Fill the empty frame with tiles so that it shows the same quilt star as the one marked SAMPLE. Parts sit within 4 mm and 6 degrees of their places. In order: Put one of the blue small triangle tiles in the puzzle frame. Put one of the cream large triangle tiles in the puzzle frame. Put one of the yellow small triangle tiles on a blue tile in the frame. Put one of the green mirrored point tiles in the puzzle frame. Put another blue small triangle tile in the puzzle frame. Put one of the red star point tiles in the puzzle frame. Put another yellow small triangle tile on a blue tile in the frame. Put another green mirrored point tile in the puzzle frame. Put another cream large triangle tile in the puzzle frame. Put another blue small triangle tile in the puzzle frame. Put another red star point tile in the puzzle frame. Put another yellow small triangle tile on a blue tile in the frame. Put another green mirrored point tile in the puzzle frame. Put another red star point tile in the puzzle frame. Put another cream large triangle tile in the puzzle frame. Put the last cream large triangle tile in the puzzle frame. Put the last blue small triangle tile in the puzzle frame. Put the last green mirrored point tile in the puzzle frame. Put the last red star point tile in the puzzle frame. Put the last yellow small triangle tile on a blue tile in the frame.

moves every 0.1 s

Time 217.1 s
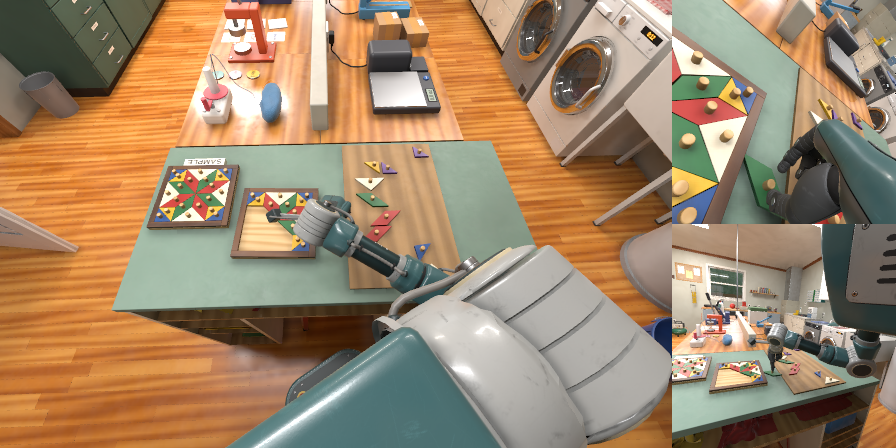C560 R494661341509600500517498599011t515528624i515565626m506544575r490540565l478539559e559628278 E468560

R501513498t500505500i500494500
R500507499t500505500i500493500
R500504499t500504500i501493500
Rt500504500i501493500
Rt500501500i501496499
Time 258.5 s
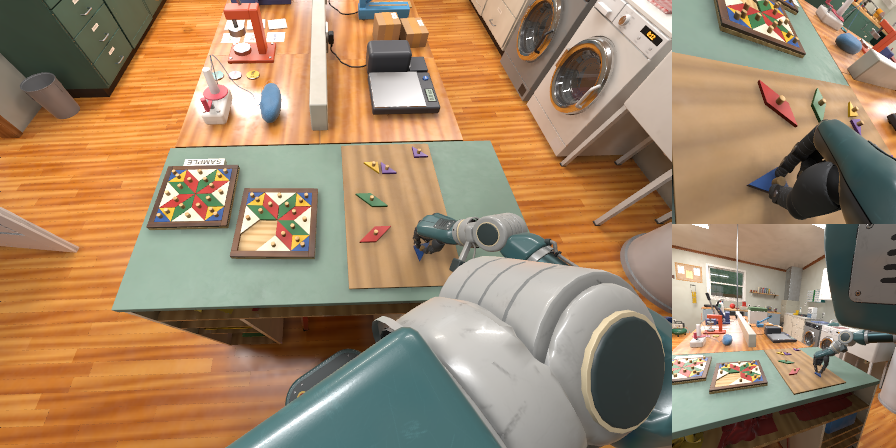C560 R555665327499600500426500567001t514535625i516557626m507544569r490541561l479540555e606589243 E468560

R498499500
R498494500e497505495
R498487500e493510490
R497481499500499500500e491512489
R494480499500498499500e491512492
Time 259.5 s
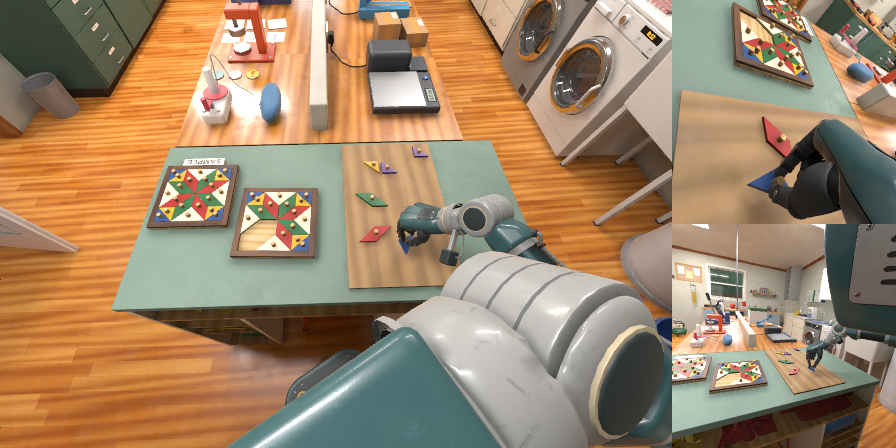C560 R540655327500600500416500554000t515535625i516557626m507544569r490541561l479540555e601599243 E468560

R446500501500482500500
R443500501500481500500
R442500501500481500500
R442500502499481500500e483516549
R443500502499481501500e476518548
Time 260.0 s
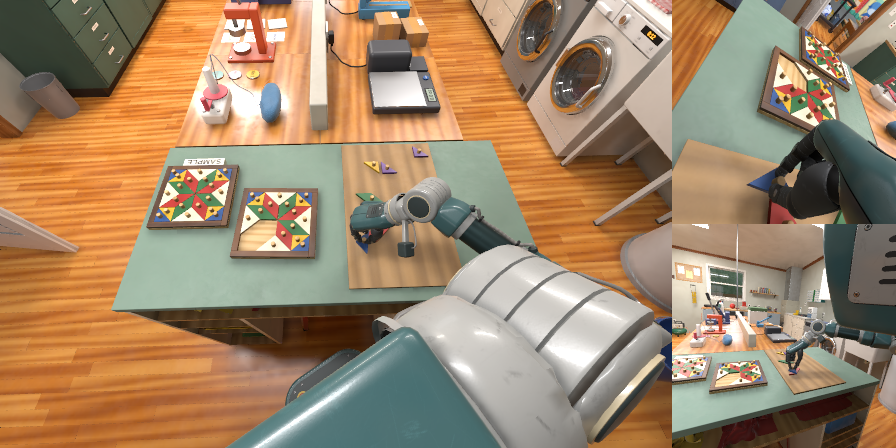C560 R512655328501600500403501523000t515535625i516557626m507544569r490541561l479540555e597605266 E468560

R443500501500481501500e471519545
R443500501500481501500e466520543
R442500501500481501500e459520540
R442500501500481501500e454519538
R442500500500481500500e451517534
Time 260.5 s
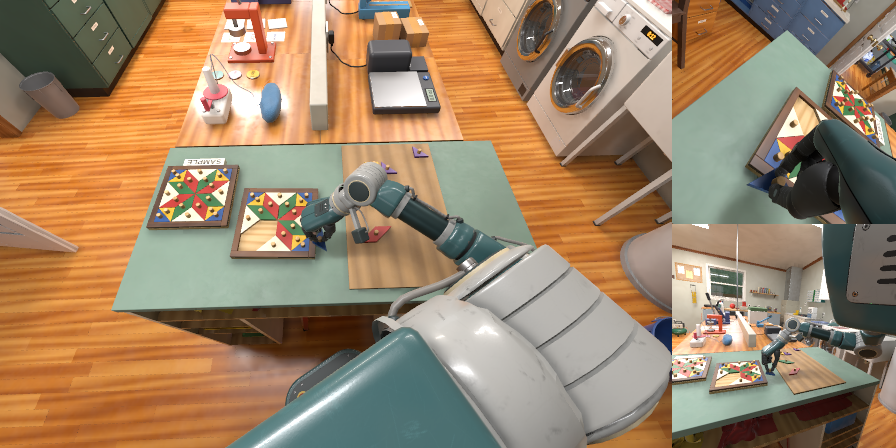C561 R484655328500600500401500490000t515535625i516557626m507544569r490541561l479540555e578615287 E468560

R443499500500481500500e448514532
R443499500500481501500e445510530
R443499500500481501500e444507527
R444500500500481501500
R445499500500482500500
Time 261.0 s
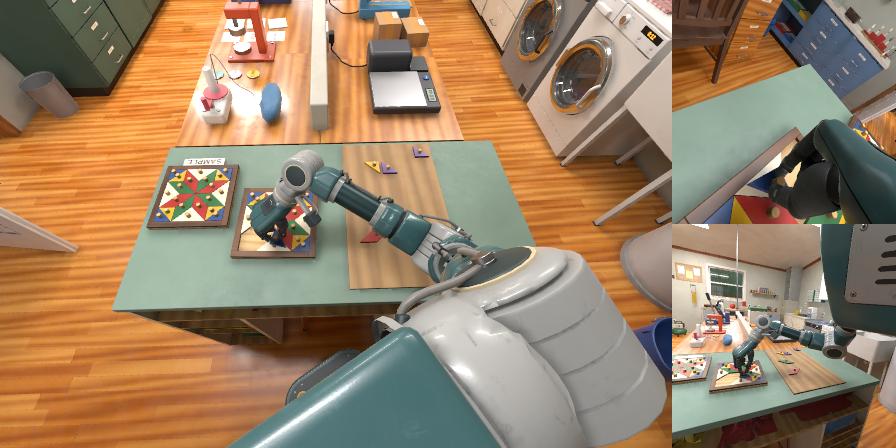C561 R456655329500600500409500458000t515535625i516557626m507544569r490541561l479540555e550620301 E468560

R449499500500483500500
R455499500500485500500
R465501500500488501500
R473502499500491501500
R483505499500494501500
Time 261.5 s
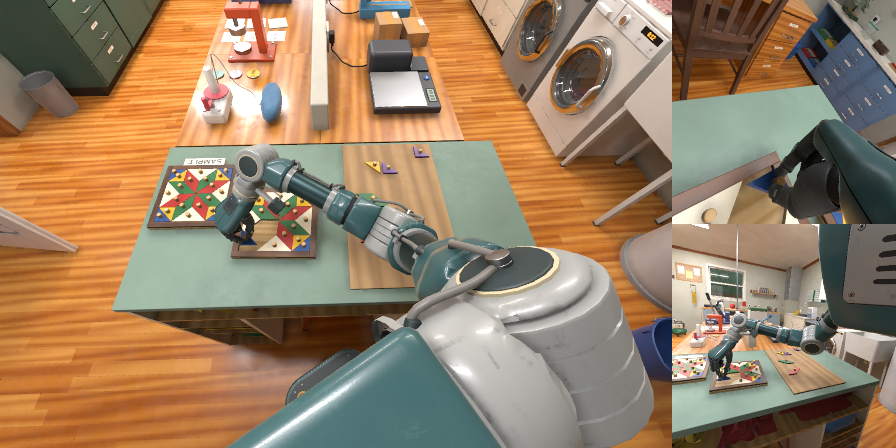C561 R438656329500600500421500439000t515535625i516557626m507544569r490541561l479540555e528617309 E468560

R490508499
R496510499501499500500
R498509499
R500506499
R500502499
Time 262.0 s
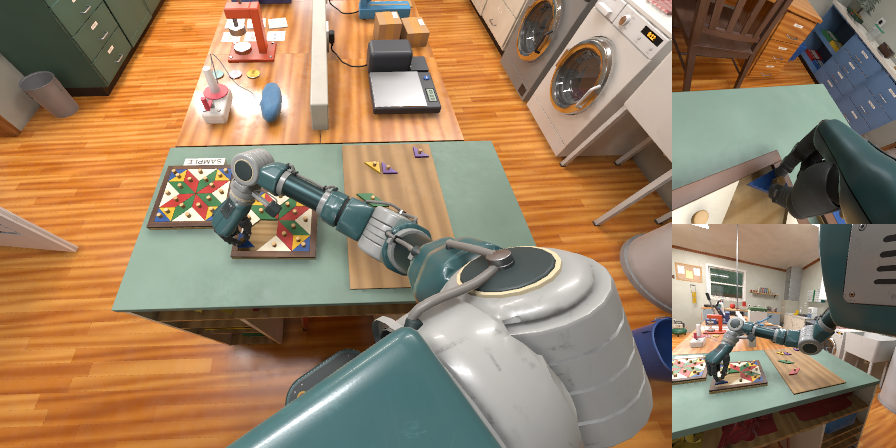C561 R436660329500600500422500437000t515535625i516557626m507544569r490541561l479540555e524616308 E468560

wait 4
R500499497
hold
hold
hold
R501500498500502500500
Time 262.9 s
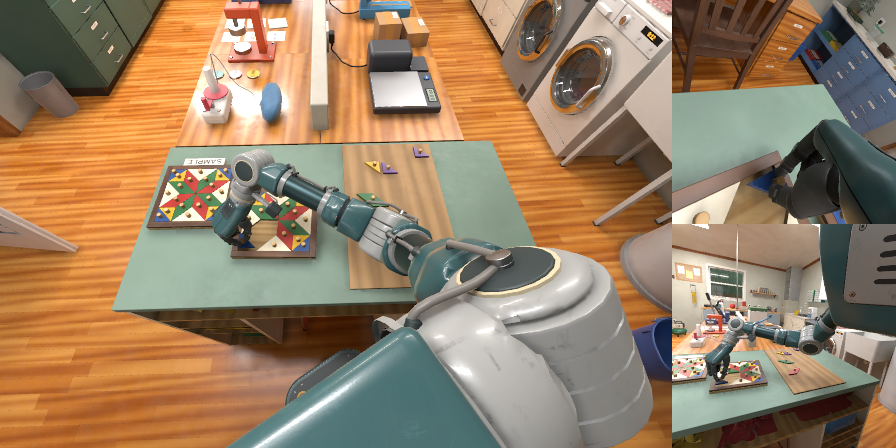C561 R436660329500600500422500437000t515535625i516557626m507544569r490541561l479540555e525617308 E468560

R501502497499504501500
R501503497
R501505498
R500505499
R499504498
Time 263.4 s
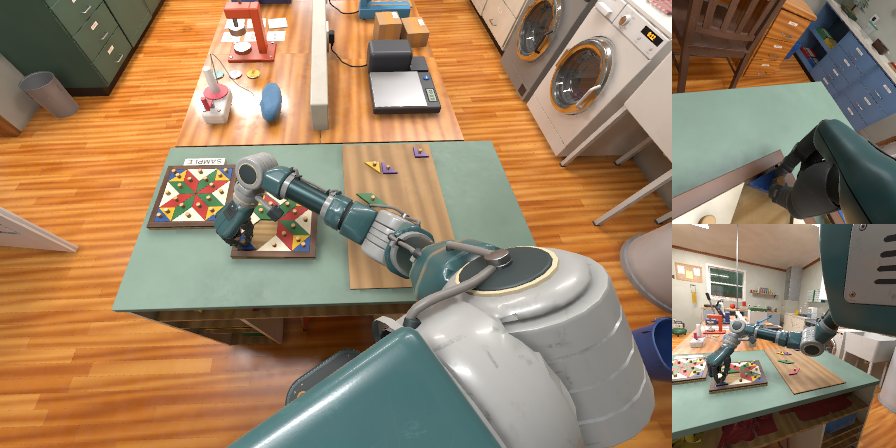C561 R437662328499600499420499440000t515535625i516557626m507544569r490541561l479540555e526618307 E468560

R498502497
R498501496
R498501496
hold
hold
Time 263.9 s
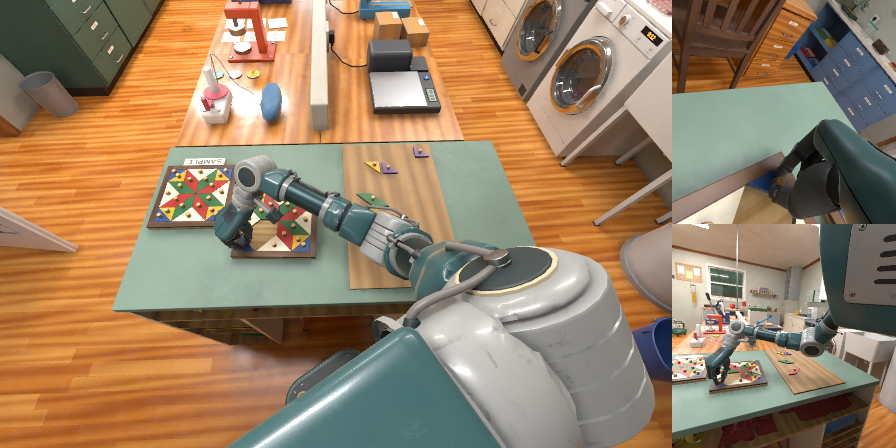C561 R436663327499600499420499440000t515535625i516557626m507544569r490541561l479540555e525618306 E468560

hold
R499500499t501504499i501496499
Rt500499500i500499500
Ri500501500
Rt500499500i500502500
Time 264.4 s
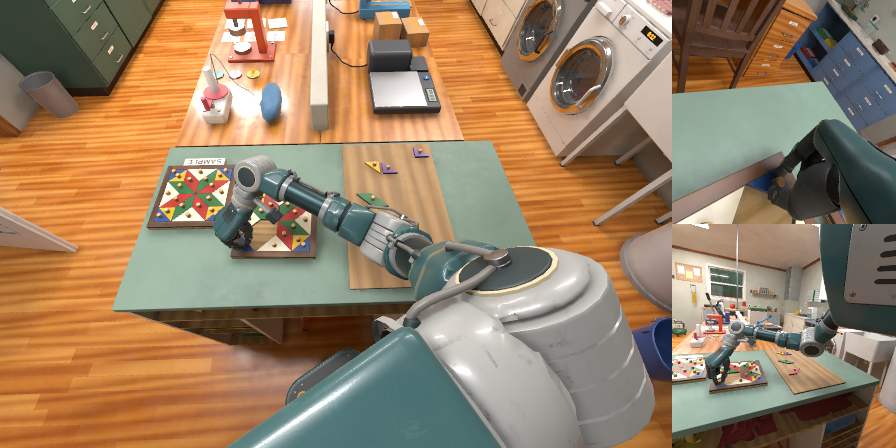C561 R436663327499600499420499440003t515533625i516558627m507544569r490541561l479540555e525618306 E468560

Rt500498500i500503500
R500498499t500498500i499503500
R500492499t500493499i499508499m500500502r500500502l500500502
R500485499t500495499i499506499r500499503
R501482499t500497499m500500502
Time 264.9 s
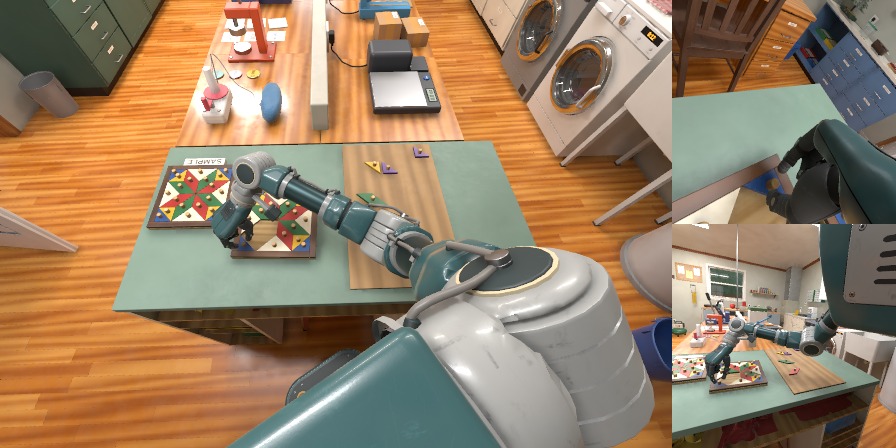C561 R436659327499600500420499440012t515527624i515565626m507544570r490540563l478540557e525618307 E468560

R504484500500501500500i500501500m500500502r500500502l500500502
R511490503500502500500t500501500m499500502r500500502
R519496507500504499500m499500502
R528500511500505499500m500500502l501499501
R535500514500506500500r500500501
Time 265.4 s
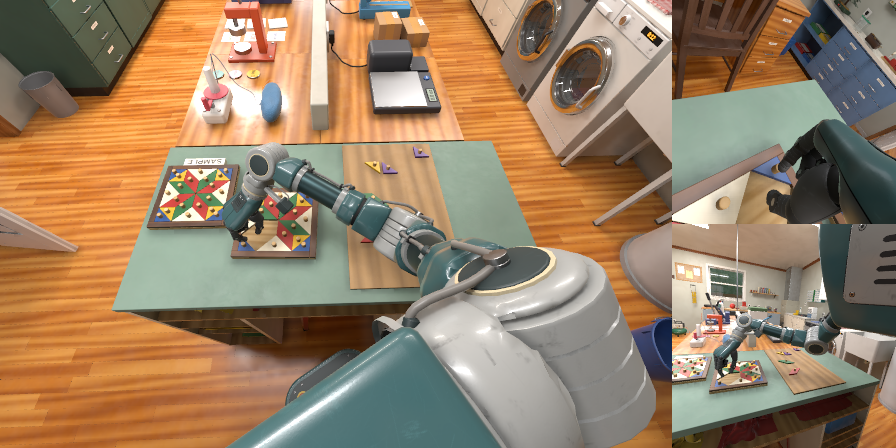C561 R444656331500600500417499445011t515528624i515566626m506544573r490540566l478540559e532617308 E468560

R544500517500507500500
R549499520500508500500
R552499521500509499500
R552500521500509499500
R552500521500509499500
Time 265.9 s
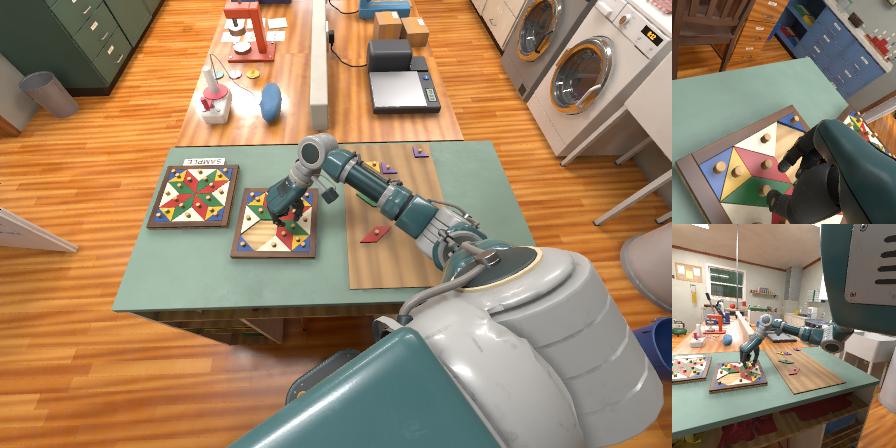C561 R469656342500600499409500458011t515528624i515566626m507544574r490540566l479539559e552615307 E468560

R552499521501509500500
R552499521501509500500e534491492
R552499521500508500500
R551500521500508499500
R551499522500509499500
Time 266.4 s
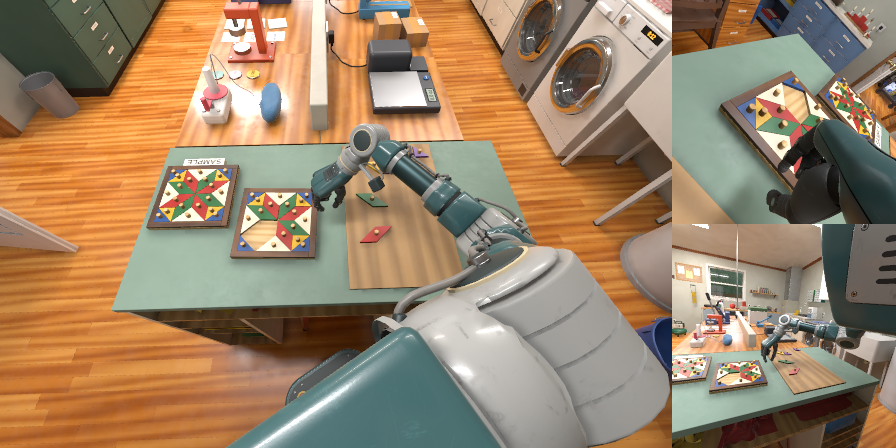C561 R495656354500600500404500472011t515528624i515566626m507544574r490540566l479539559e569611303 E468560

R552499521500509499500
R552499521500509500500
R547500519501508499500
R540500516501507499500
R532500512500505499500
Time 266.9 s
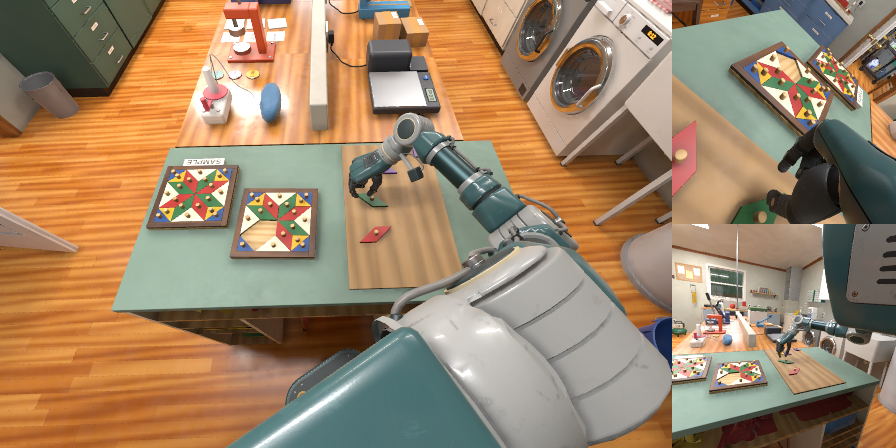C561 R518656364500600500401500486011t515528624i515566626m507544574r490540566l479539559e580604300 E468560

R525502510500504500500
R516503506500503500500
R509503502
R504501500
hold
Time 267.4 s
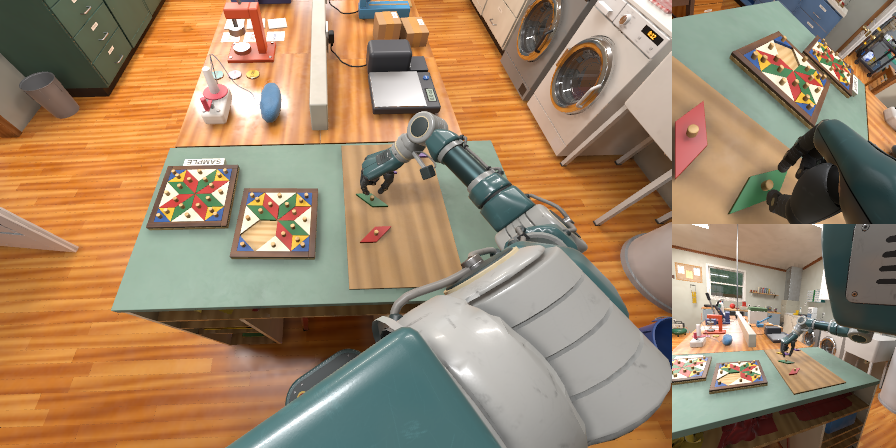C561 R524657367500600500401500489011t515528624i515566626m507544574r490540566l479539559e583603300 E468560

hold
hold
R499505499
R498511499
R498515499
R499513499t500502500i500496500
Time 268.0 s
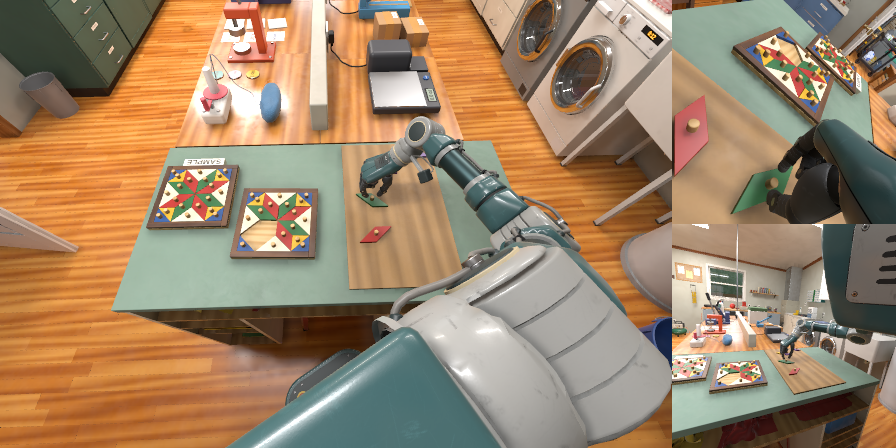C561 R524662367500600500401500489011t515528624i515566626m507544574r490540566l479539559e581604300 E468560

R500510498t500505500i500494500
R500506498i500494500
R500503498t500504500i501493500
Rt500504500i501494500
Rt500504500i501493500
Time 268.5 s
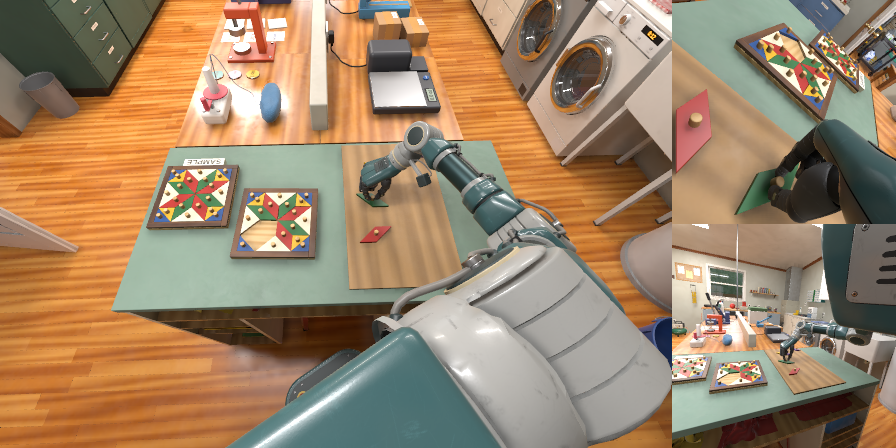C561 R524664367500600500401500489002t515533625i516558626m507544574r490540566l479539559e580605299 E468560

Rt500502499i500496498
Rt501504498i501494497m500500498r500500498l500500499
R500496499m500500497r500500497l500500497
R499490499i501496499m500500497
R499483499t500504499m500500497r500500497
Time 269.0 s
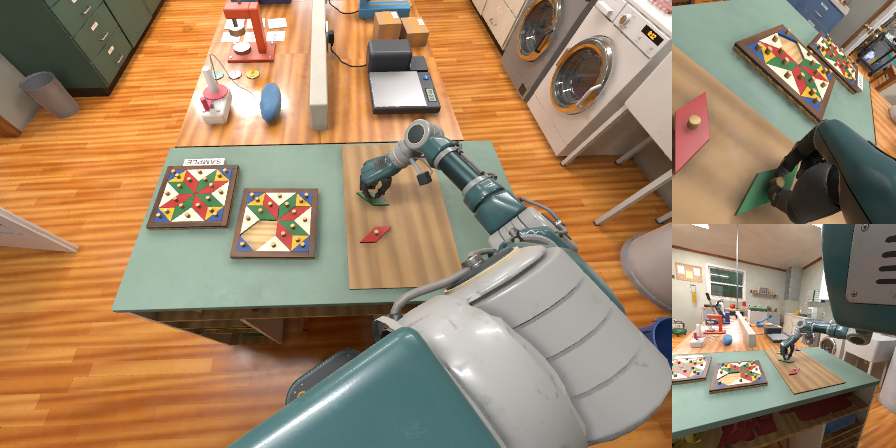C561 R524662367500600500401500489002t515533624i516557626m507544571r490540563l479539557e581605299 E468560

R498480498500501500500
R495481496500503500500m500500498r500501498l500501499
R490485495500506500500
R485491493500509500500
R480496491500512500500
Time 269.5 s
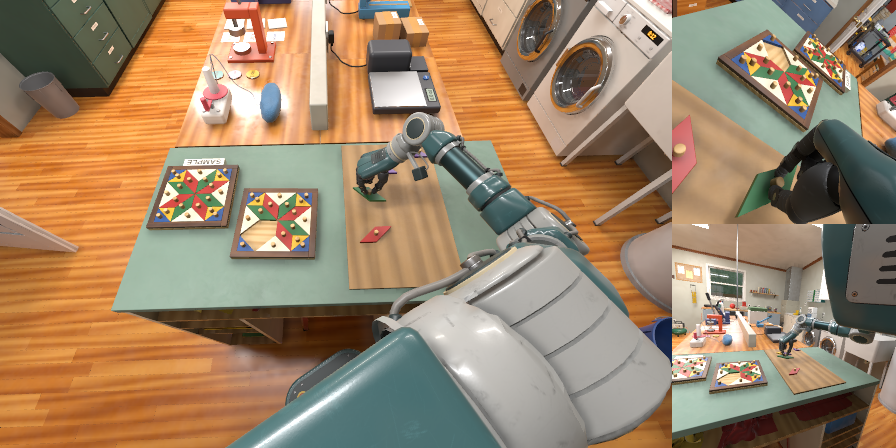C561 R519655365500600500400500498002t515533624i516556626m507544569r490541561l478540555e583603299 E468560

R475499488501515500500
R470499487501518500500
R467499486501520500500
R467499486500520500500
R467500485500520500500e488518487
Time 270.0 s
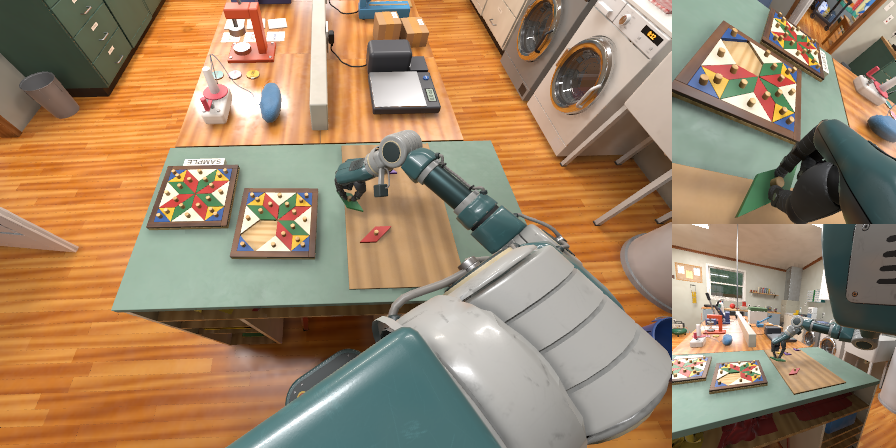C561 R505655360501600500405501530002t515533624i516556626m507544569r490541561l478540555e582608293 E468560

R468500485500520500500
R467500485501520500500
R467499486501520500500
R467500485500520500500
R467500485500520500500t501504499
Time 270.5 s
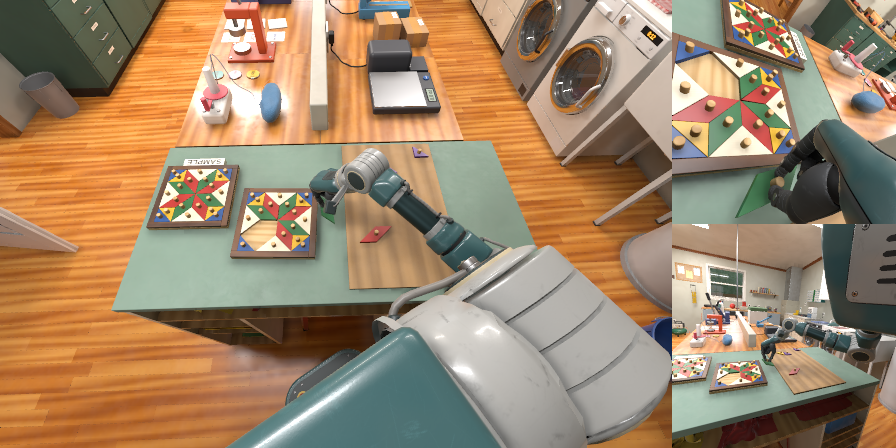C561 R489655353500600499420501561002t515533624i516556626m507544569r490541561l478540555e572619287 E468560

R467500486501520500500
R467499486501520500500
R467499486501520500500
R467499486501520500500
R467500486500520500500
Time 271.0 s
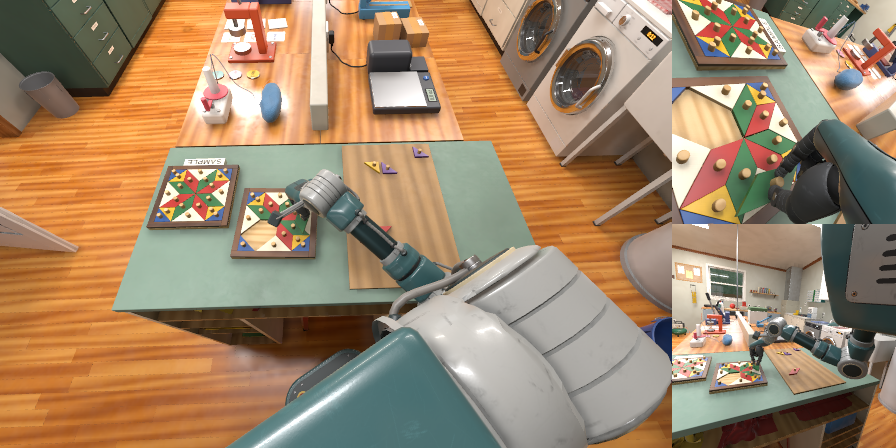C560 R472655346500600500446500584002t515533624i516556626m507544569r490541561l478540555e553629279 E468560

R467500486500520499500
R467500485500520499500e462507495
R467500485501520499500e470502506
R470500487501519500500e475498512
R473499489501517500500e475497512
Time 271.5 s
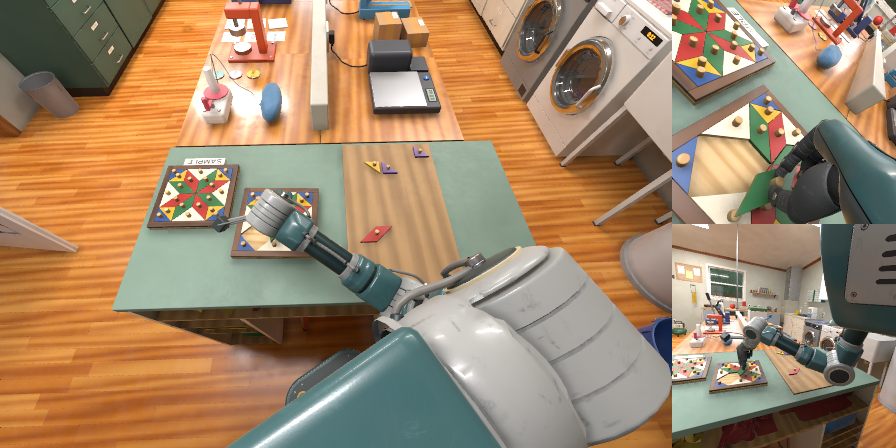C560 R457655340500600500477500597002t515533624i516556626m507544569r490541561l478540555e535632278 E468560

R477500490500514500500e477497510
R482501491500511500500e481498507
R487504493500508500500e487498505
R492508495500505500500e494498505
R496510497e500498506
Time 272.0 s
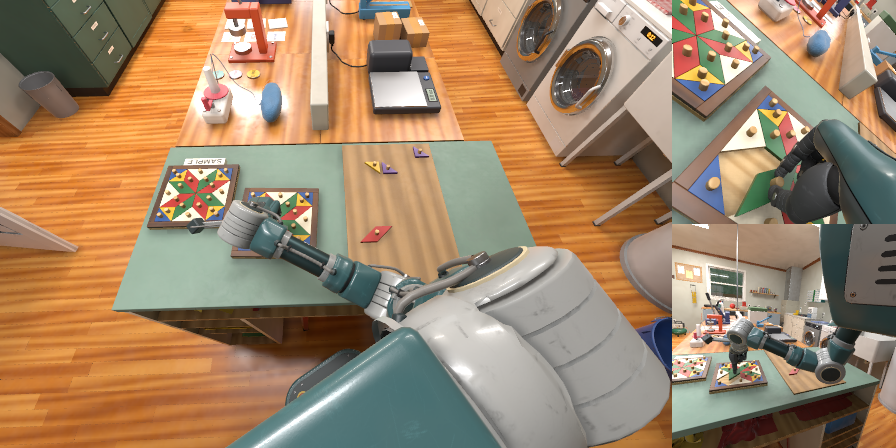C560 R450657337500600500493500600002t515533624i516556626m507544569r490541561l478540555e528631281 E468560

R499510499500501500500e504498507
R500508499e504498506
hold
Rt502504499
hold
